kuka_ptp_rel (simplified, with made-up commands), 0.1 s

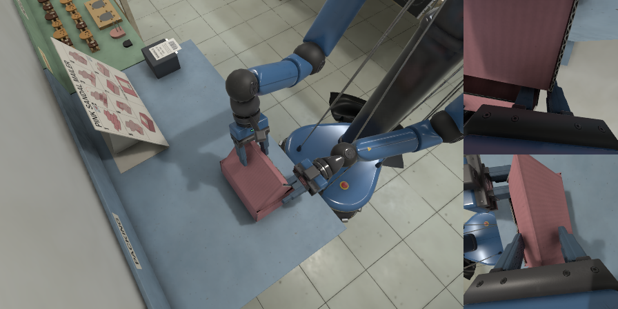R joints -12 33 87 23 -109 114, 605 -23 966, 7 40 -91, 100 -5 5, 62. L joints -19 -8 98 -71 -19 72, 592 108 910, 99 -3 -10, 3 100 0, 25. Torso joints 667. Base. Camera 821 230 1657, -21 -38 -90, -84 54 -3

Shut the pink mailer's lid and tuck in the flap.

R: PTP_REL {A1 -0.06, A2 -0.14, A3 0.19, A4 -0.25, A5 0.21, A6 -0.03}
R: GRIP(56.6)
L: PTP_REL {A1 -1.05, A2 -2.44, A3 2.20, A4 -1.43, A5 -0.94, A6 1.52}
L: GRIP(25.4)
